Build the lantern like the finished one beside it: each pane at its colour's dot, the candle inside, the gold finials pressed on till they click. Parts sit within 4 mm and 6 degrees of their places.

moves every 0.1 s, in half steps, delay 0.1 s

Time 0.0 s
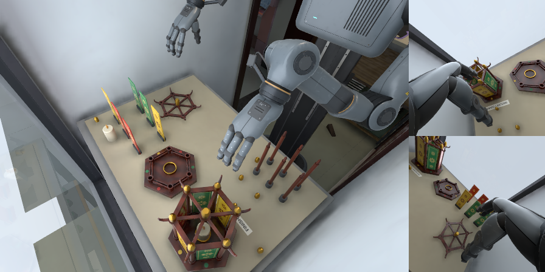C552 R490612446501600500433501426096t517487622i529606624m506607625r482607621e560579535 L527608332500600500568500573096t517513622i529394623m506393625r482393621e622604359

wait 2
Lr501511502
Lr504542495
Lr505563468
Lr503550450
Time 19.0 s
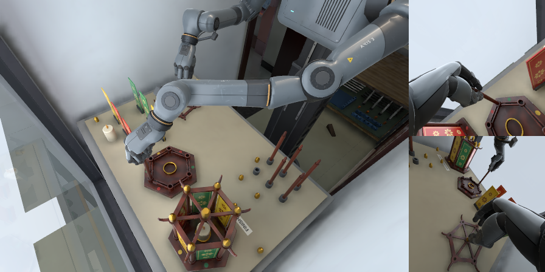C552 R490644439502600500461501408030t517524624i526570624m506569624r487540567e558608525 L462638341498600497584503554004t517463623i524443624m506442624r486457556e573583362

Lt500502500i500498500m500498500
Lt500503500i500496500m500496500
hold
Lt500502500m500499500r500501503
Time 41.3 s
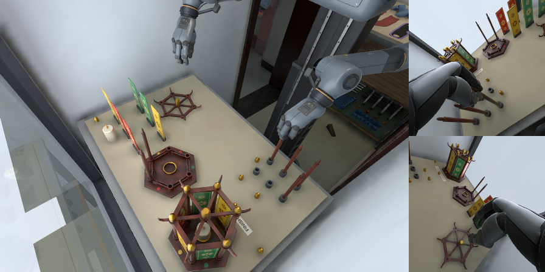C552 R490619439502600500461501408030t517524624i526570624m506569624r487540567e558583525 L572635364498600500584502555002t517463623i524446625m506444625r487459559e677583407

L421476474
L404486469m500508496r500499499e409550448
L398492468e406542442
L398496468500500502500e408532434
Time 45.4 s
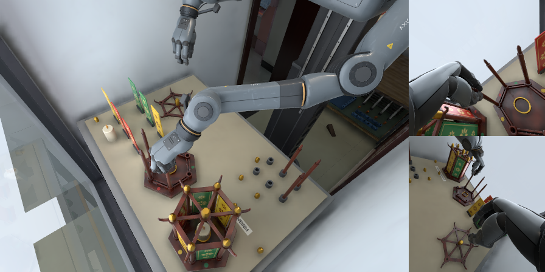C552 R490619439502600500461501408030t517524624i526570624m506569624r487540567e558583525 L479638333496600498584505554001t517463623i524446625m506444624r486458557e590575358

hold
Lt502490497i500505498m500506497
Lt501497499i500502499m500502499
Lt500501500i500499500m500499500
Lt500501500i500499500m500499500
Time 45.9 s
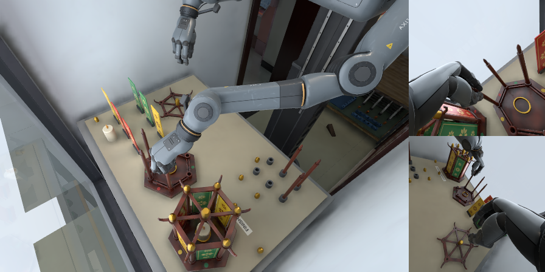C552 R490619439502600500461501408030t517524624i526570624m506569624r487540567e558583525 L479638333496600498584505554002t517463623i524445625m506444624r486458557e590575358

Lt500501500i500498500m500498500
Lt500502500i500498500m500498500
Lt500503500i500496500m500496500
hold
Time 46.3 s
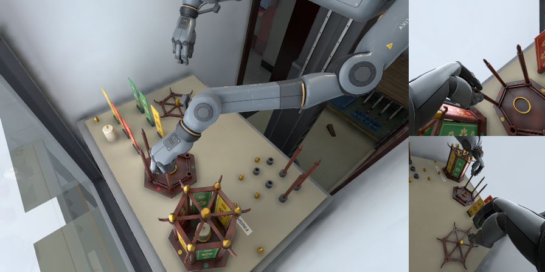C552 R490619439502600500461501408030t517524624i526570624m506569624r487540567e558583525 L479638333496600498584505554007t517466623i524443625m506441625r486458557e590575358

Li500496500r500501504
Lr500501505
R498498498t500504500i500498500m500498500 L500498500r500501505
R488492490500502500500t500506500i500496500m500496500 L500482500r500501505
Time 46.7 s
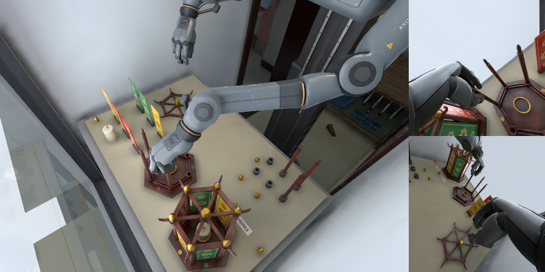C552 R490619439502600500461501408030t517524624i526570624m506569624r487540567e558583525 L479638333496600498584505554013t517468623i525439625m506438625r487459560e590575358

R475484480498506500500 L500464500r500501505
R454472465498512500500t500504500i500496500m500496500 L500450500
R438464453498516502500i500496500m500496500 L502446500
R429458447498516502500t501511497i500495499m500496499r500500498 L500446498500498498500
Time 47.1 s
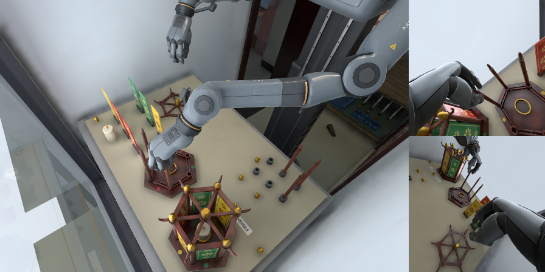C552 R485616434502600499456500410020t517529624i525566624m506565624r487540567e552585521 L479631334495600498584505554013t517468623i525438625m506438625r487460566e592575356

R428456445496516503500t500501500i500499500m500499500r500500499 L504450499500494498500
R428456445496516503500t500507498i500497499m500497499 L523454506502488500500e520504485
R428456445498518502500t501514495i499493498m500493497r500500498 L549464513502482498500
R429454447498518502500t499496501i500500501m500501501r500500501 L576476518502476498500
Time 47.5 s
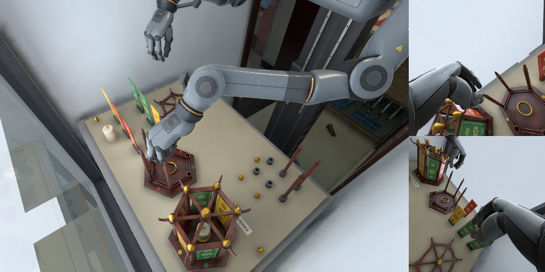C552 R469607422500600497446498416011t517535623i525562624m506562624r487540566e537586508 L481620334496600498581504558013t517468623i525438625m506438625r487460566e594574354

R430454444496516503500 L597486523502474498500
R428454445497516505500t499489503 L605492526503474495500
R428454445497518505500i500502500 L605494526503474495500
R426456445496518503500 L603496524501474496500e575530512
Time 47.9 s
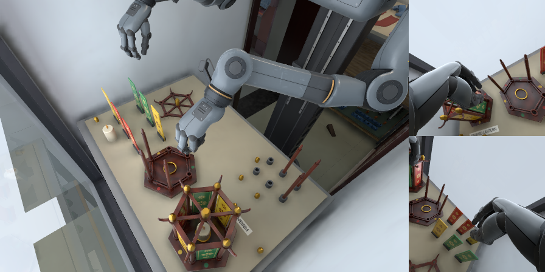C552 R453597410499600496435496424013t517532623i525562625m506562625r487540567e523582493 L500616339498600499570502572013t517468623i525438625m506438625r487460566e609583354

R428458445498516502500 L603498526501474496500e573526513
R431458446499516504500 L599498525504476497500
R436460452497516505500 L593496522504478497500
R452470463497512505500 L572496517501482496500
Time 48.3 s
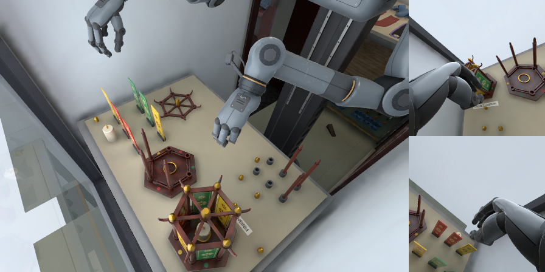C552 R437588398497600495426494433015t517531623i525563625m506563625r487540567e512574478 L522615344499600500555500584013t517468623i525438625m506438625r487460566e625589357

R468482477499508504500 L547500513501488496500
R482492489 L522502509
hold
L500500500
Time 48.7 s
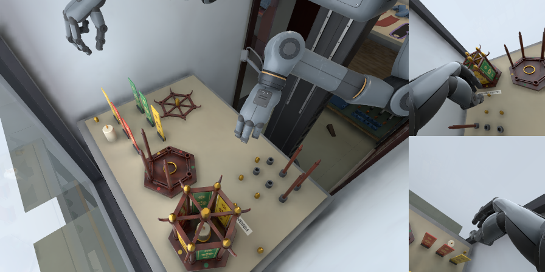C552 R429583391494600494422492438015t517531623i525563625m506563625r487540567e508569470 L534614347500600501547499588013t517468623i525438625m506438625r487460566e632591361

L500500500
hold
R502506502 L500506500
R500516502e502516498 L500516500e502514498
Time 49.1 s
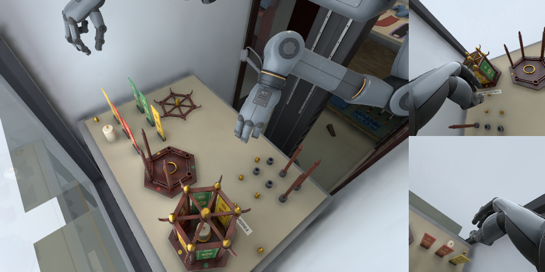C552 R429583391494600494422491438015t517531623i525563625m506563625r487540567e508569470 L534614347501600501547498588013t517468623i525438625m506438625r487460566e632591361

R500526500e501530496 L500526502e502528498
R500536500e500538498 L500536500e502538498
R500544500e500540500 L500544498e502540500
R500550500e502542500 L500550500e504542501
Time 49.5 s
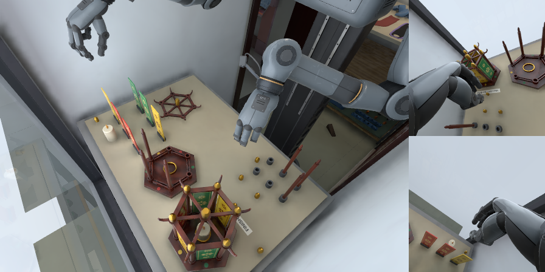C552 R429588392494600494422491438015t517531623i525563625m506563625r487540567e508574470 L534620347501600501547498588013t517468623i525438625m506438625r487460566e632596360

R500546500e502542500 L500548500e502540502
R500540500e500538500 L500540500e502540500
R500538500e498538500 L500536500e502540500
R500538500e500540500 L500538500e502540500
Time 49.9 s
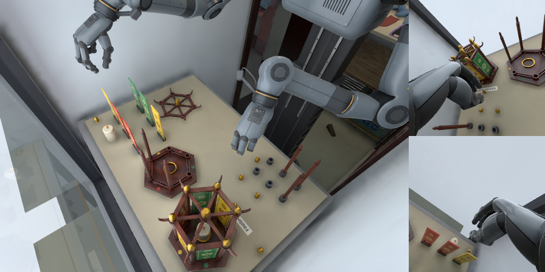C552 R429599392494600494422491438015t517531623i525563625m506563625r487540567e509583470 L534630347501600501547498588013t517468623i525438625m506438625r487460566e633605361

R500538500e500540500 L500538500e502540500
R502538500e500540500 L502540500e502540500
R502538500e500540500 L502538500e502540500
R500540500e500540500 L500538500e500540500
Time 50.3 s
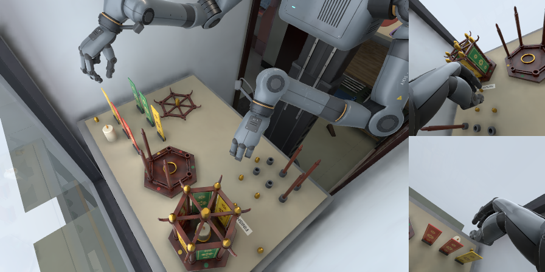C552 R429607392494600494422491438015t517531623i525563625m506563625r487540567e509592470 L534639347501600501547498588013t517468623i525438625m506438625r487460566e633613361

R500540500e500540500 L500540500e500540500
R500538500e500538500 L500538500e500540500
R500538500e500538500 L500538500e500540500
R500536500e500538500 L500538500e500540500
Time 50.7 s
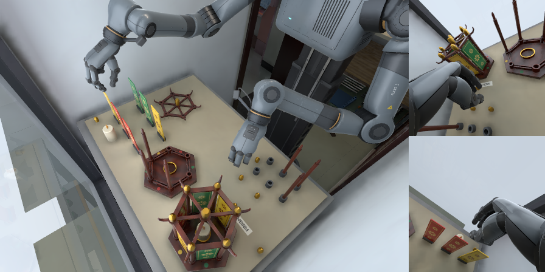C552 R429615392494600494422491438015t517531623i525563625m506563625r487540567e509601470 L534647347501600501547498588013t517468623i525438625m506438625r487460566e633622361

R500538502e500540500 L500540500e500540500
R500538502e500540500 L500538500e500540500
R500540500e500540500 L500540500e502540500
R500540500e500540498 L500540500e502540500
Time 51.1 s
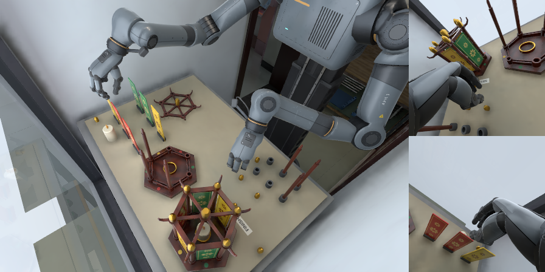C552 R429625392494600494422491438015t517531623i525563625m506563625r487540567e509610470 L534656347501600501547498588013t517468623i525438625m506438625r487460566e633631361

R500536500e498538498 L500534500e500540498
R502526500e496534499 L500524500e498538498
R500512500e496520499 L500514500e498524498
L500504502
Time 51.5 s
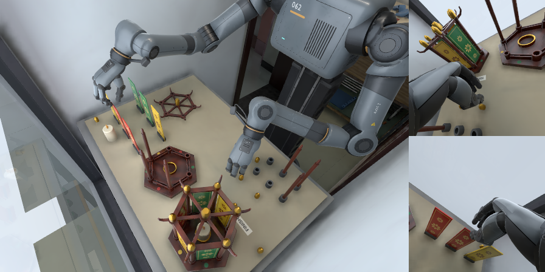C552 R429632392494600494422491438015t517531623i525563625m506563625r487540567e508618470 L534664347501600501547498588013t517468623i525438625m506438625r487460566e632640360

hold
hold
hold
hold
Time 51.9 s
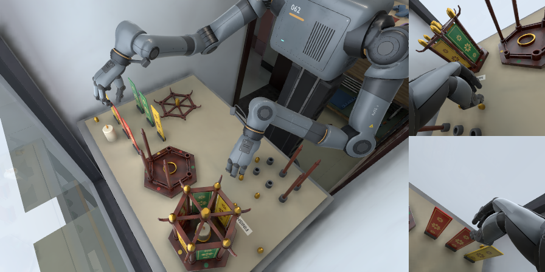C552 R429632392494600494422491438015t517531623i525563625m506563625r487540567e508619470 L534664347501600501547498588013t517468623i525438625m506438625r487460566e632640360

R498520500
R498538498
R498544500
R500538500
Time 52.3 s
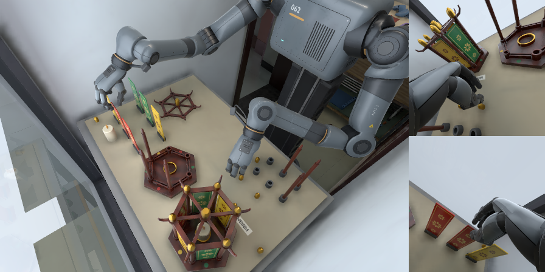C552 R428638392494600494422491438015t517531623i525563625m506563625r487540567e509620470 L534664347501600501547498588013t517468623i525438625m506438625r487460566e632641360

R500524500
R500508500500502498500
hold
R502500500500500500500t500503500i500498500m500497500
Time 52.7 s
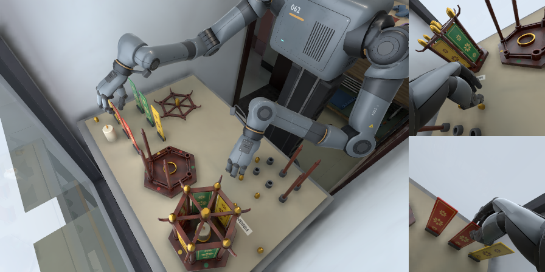C552 R428642392494600494422492438015t517531623i525563625m506563625r487540567e510621470 L534664347501600501547498588013t517468623i525438625m506438625r487460566e632641360

R500500500t500505500i500495500m500495500
R500500500t500505500m500495500
Rt500504500i500495500m500495500
Rt500504500i500495500m500495500
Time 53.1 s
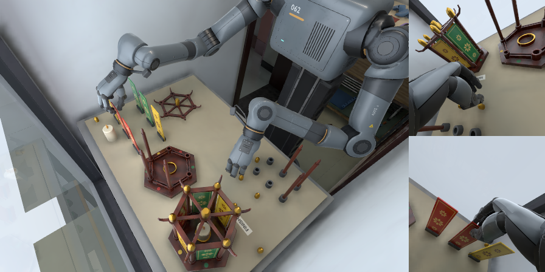C552 R428642392494600494422492438006t517536623i525558625m506558625r487540567e510621470 L534664347501600501547498588013t517468623i525438625m506438625r487460566e632641360

Rt500504500i500495500m500494500
Rt500504500i500495500
R500498500t501509497i500496498m500496497r500500499
R500494500t503518492i499492496m500493495r500500497
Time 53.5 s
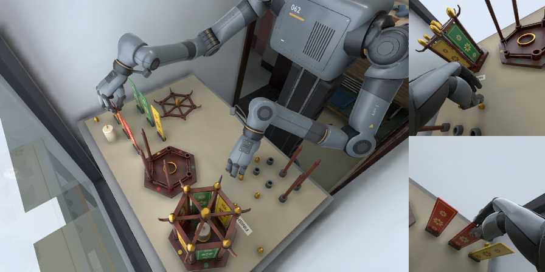C552 R428642392494600494422492438000t516537624i524554625m506554626r487540567e510621470 L534664347501600501547498588013t517468623i525438625m506438625r487460566e632641360

R500478500t504526488i499489494m500489493
R502460500t503524489r500500497
R508452499500496500500i499488495m500488494r500500497
R521452495500490500500r500500497
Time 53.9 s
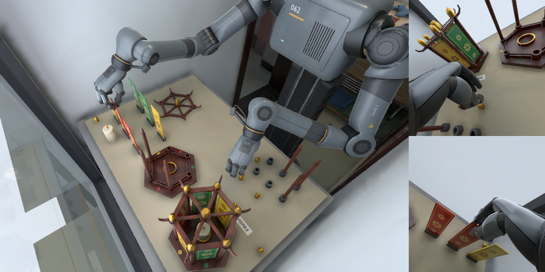C552 R429636392495600494422492438000t517540623i524554624m506553624r487540563e509620470 L534664347501600501547498588013t517468623i525438625m506438625r487460566e632641360

R551460488498486500500r500500497
R582470479498484500500
R599480470498482500500i499487495r500501497
R602486464498480500500
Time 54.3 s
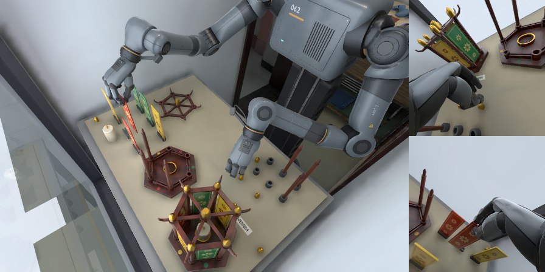C552 R442628388495600492429491430000t516540623i524554624m506553624r487540560e510621472 L533664347501600501547498588013t517468623i525438625m506438625r487460566e632641360

R597490450500478500500
R587490438500478498500r500501498
R575488421498478498500
R563488411498478498500
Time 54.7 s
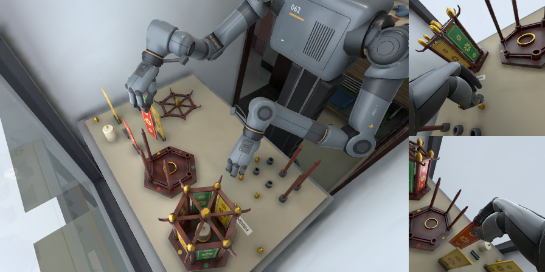C552 R462626376496599490441490420000t516540623i524554625m506553624r487542557e514625469 L534664347501600501547498588013t517468623i525438625m506438625r487460566e632641360

R549488403498478498500
R537488399498478500500
R524488397498480500500
R514490399498484500500
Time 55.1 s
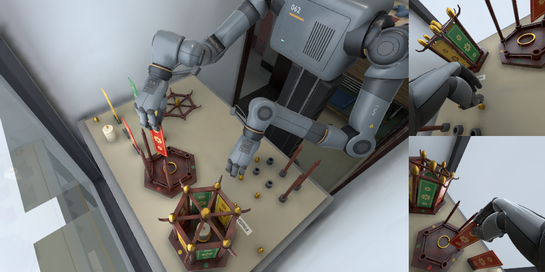C552 R472623355498599489455489411000t516540623i524554625m506553624r487542556e514621457 L534664347501600501547498588013t517468623i525438625m506438625r487460566e632641360

R507504414496486501500
R499522433496490501500
R495536456e499482480
R492538475e491486497
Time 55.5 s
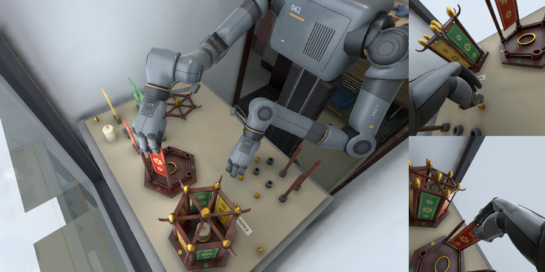C552 R473625337499599488464488408000t516540623i524554625m506553624r487542556e514612444 L534664347501600501547498588013t517468623i525438625m506438625r487460566e632641360

R493526491e493494505
R498512498
hold
R500502502
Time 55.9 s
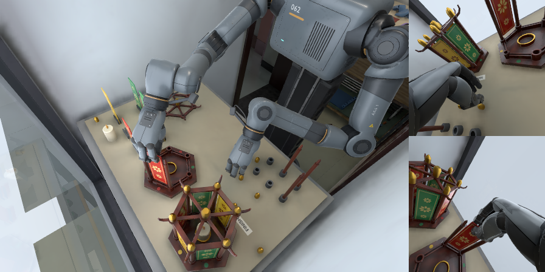C552 R472630335499599487463488408000t516540623i524554625m506553624r487542556e513610443 L534664347501600501547498588013t517468623i525438625m506438625r487460566e632640360

hold
R498502500
hold
hold
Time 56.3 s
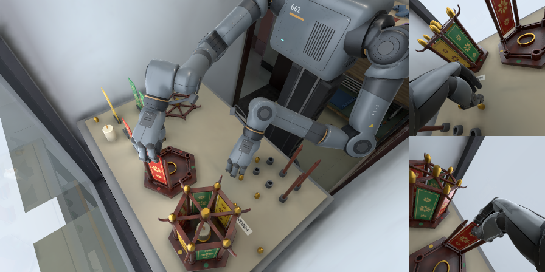C552 R472631335499599487463488408000t516540623i524554625m506553624r487542556e513611444 L534664347501600501547498588013t517468623i525438625m506438625r487460566e632640360

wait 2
R500500500502498500500
R500504500502494502500
R500506500502494502500
R500508500
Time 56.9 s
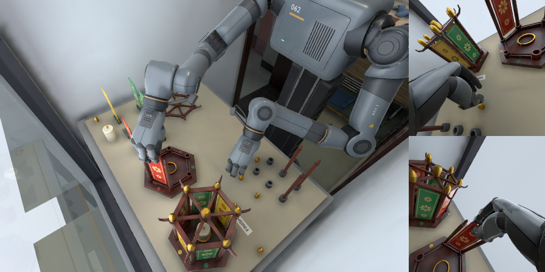C552 R472631335499599488465488407000t516540623i524554625m506553624r487542556e513610443 L534664347501600501547498588013t517468623i525438625m506438625r487460566e632640360

R500508500
R500510500
R500508500
R500500500
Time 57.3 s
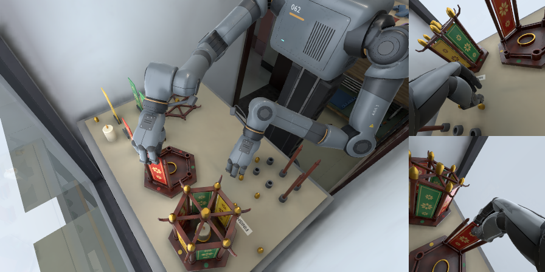C552 R472632335499599488466489407000t516540623i524554625m506553624r487542556e513610443 L534664347501600501547498588013t517468623i525438625m506438625r487460566e632640360

hold
R500500500
hold
hold
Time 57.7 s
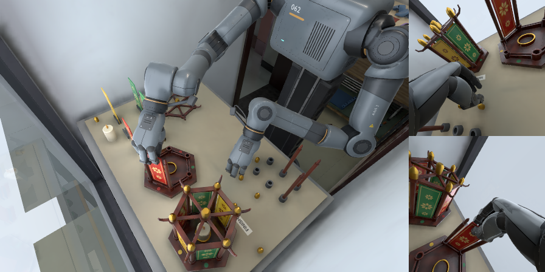C552 R472632335499599489466489406000t516540623i524554625m506553624r487542556e513610443 L534664347501600501547498588013t517468623i525438625m506438625r487460566e632640360

R500500500
hold
R500494500
R500490502498498502500
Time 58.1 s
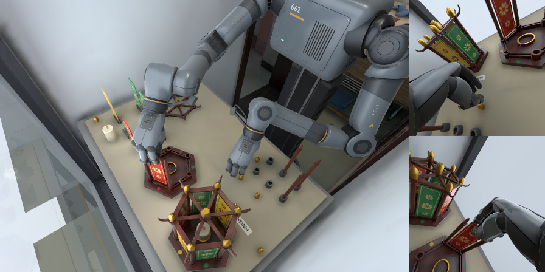C552 R472632335499599489466489407000t516540623i524554625m506553624r487542556e513610443 L534664347501600501547498588013t517468623i525438625m506438625r487460566e632640360

R500490502
hold
R500500500
hold
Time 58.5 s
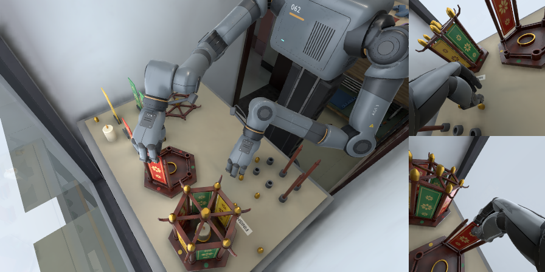C552 R472631335498599488467488406000t516540623i524554625m506553624r487542556e513610444 L534664347501600501547498588013t517468623i525438625m506438625r487460566e632640360

hold
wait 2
R500504500
R500506498502502500500
R500508498
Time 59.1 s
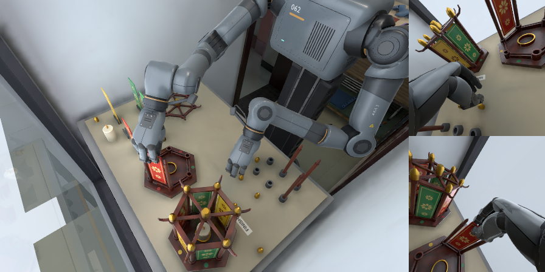C552 R472631335498599488467488406000t516540623i524554625m506553624r487542556e513610444 L534664347501600501547498588013t517468623i525438625m506438625r487460566e632640360

R500508500500500500500
R500508502
R500506502
R500504500
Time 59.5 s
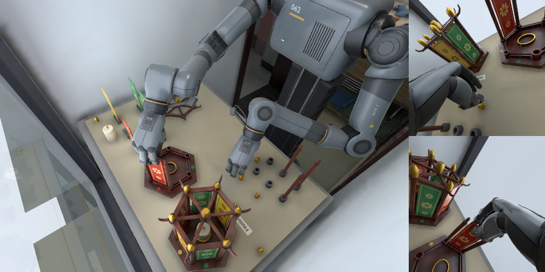C552 R472633335498599488467488406000t516540623i524554625m506553624r487542556e513611444 L534664347501600501547498588013t517468623i525438625m506438625r487460566e632640360

hold
hold
hold
hold
R500504502
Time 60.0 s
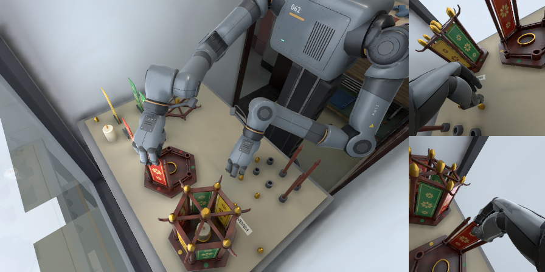C552 R472634335498599488467488406000t516540623i524554625m506553624r487542556e513611443 L534664347501600501547498588013t517468623i525438625m506438625r487460566e632640360

R500508500
R500510500
R500510500
R500510500
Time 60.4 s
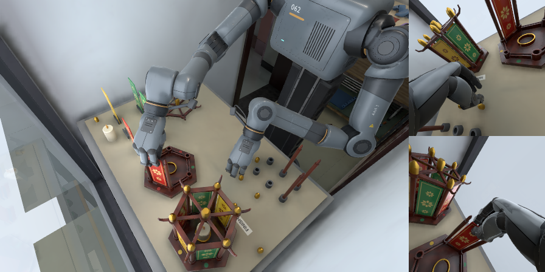C552 R472636335498599488467489406000t516540623i524554625m506553624r487542556e514611444 L534664347501600501547498588013t517468623i525438625m506438625r487460566e632640360

R502508500
R502508500
R500508500
R500506500t504523490i499486494m500489494r500501500
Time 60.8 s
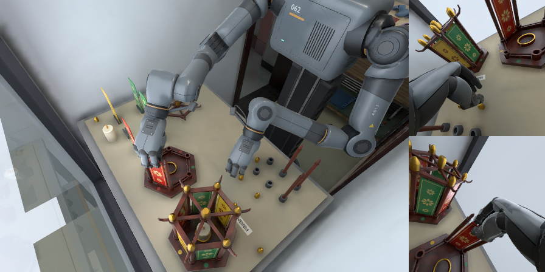C552 R472638335498599488467488406000t516540623i524554625m506553624r487542556e514612444 L534664347501600501547498588013t517468623i525438625m506438625r487460566e632640360

hold
hold
R500500502500512500500
R500500502500520500500
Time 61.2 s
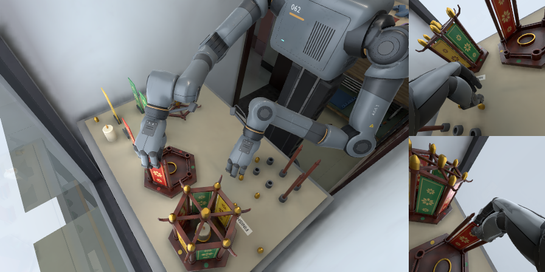C552 R472638335498599488467488406000t517540623i524554624m506553624r486543556e514612444 L534664347501600501547498588013t517468623i525438625m506438625r487460566e632640360

R502500500500514500500
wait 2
Rt503518493i499491496m500491496
Rt501506498i500497499m500497499
Rt500499500i500501500m500501500
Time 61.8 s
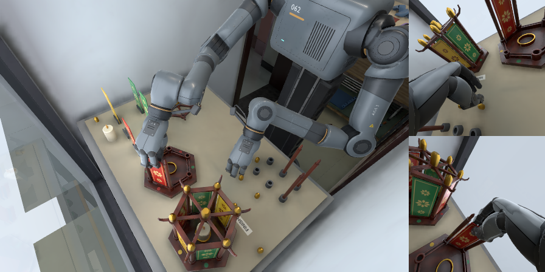C552 R472638335497599489458488410000t516540623i524553624m506554624r486543556e515614444 L534664347501600501547498588013t517468623i525438625m506438625r487460566e632640360

Rt500499500i500501500
Rt500499500i500502500m500502500
Rt500498500i500502500m500502500
Rt500495500i501506500m500506500r500499502
Rt501494500i501506500m500506500r500499505
Rr500499505
Rr500499505
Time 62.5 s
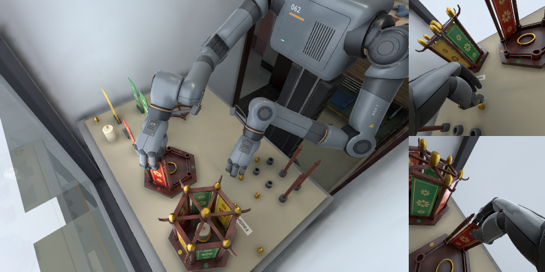C552 R472638335497599489458488410008t516534623i525559624m506559625r487542558e515614444 L534664347501600501547498588013t517468623i525438625m506438625r487460566e632640360

Ri500501500r500499505
Rr500499504
Rr500499503
hold
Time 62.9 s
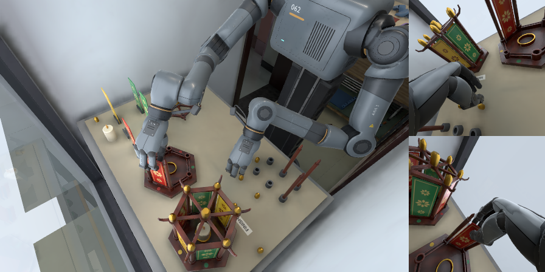C552 R472638335497599489458488410015t517531623i525562624m506562625r487541564e515614444 L534664347501600501547498588013t517468623i525438625m506438625r487460566e632640360

hold
hold
R500482500
R500464500
R500452502500502500500
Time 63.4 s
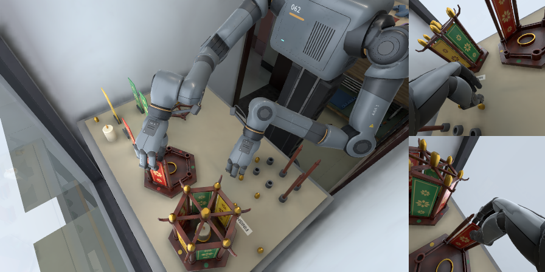C552 R472637335497599489458488410015t517531623i525562624m506562625r487540566e515613444 L534664347501600501547498588013t517468623i525438625m506438625r487460566e632640360

R500446502500504500500t500497500i500503500m500503499
R497438507502508500500t500491500i501509500m500509499
R490440516504514497500t500486500i501514500m500514500
R482458529504518497500t500483500i502516500m500516500
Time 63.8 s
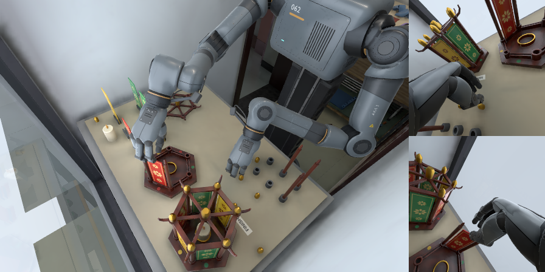C552 R472625336497599489455489412022t517528623i525566624m506566624r487540566e513610442 L534664347501600501547498588013t517468623i525438625m506438625r487460566e632640360

R475482545504520497500t500485500i501514500m500514500
R463512563504520499500m500509500
R455536574504520499500
R449546577504520497500
